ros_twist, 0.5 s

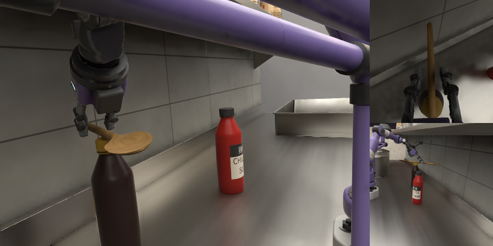R 345 235 1065, 72 -18 -67, -17 -98 9, 30. Camera -69 411 1126, 74 -65 -16, -67 -74 -8

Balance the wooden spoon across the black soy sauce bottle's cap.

twist: {linear: {x: -0.006, y: -0.003, z: 0.016}, angular: {x: 0.00, y: 0.00, z: 0.00}}
gripper: {position: 0.063}
